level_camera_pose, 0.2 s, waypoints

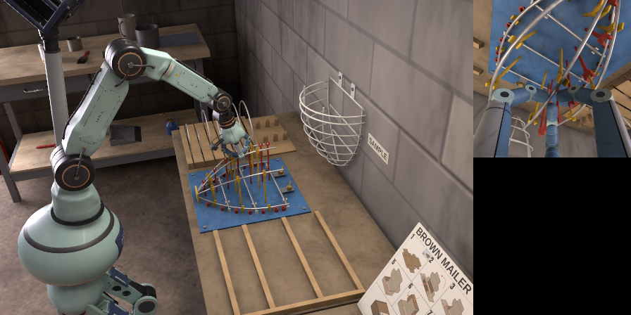R -47 908 1472, 24 96 10, -24 -4 97, 14, tips 0 -15 133, 13 8 133, -13 8 133. Base. Camera 1871, -4 53 85, 100 7 0
R488727618524596510476496597014t500500500i500500500m500500500 B500500500

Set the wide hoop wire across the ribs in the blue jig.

R487721617525596510478496597015t500500499m500500499
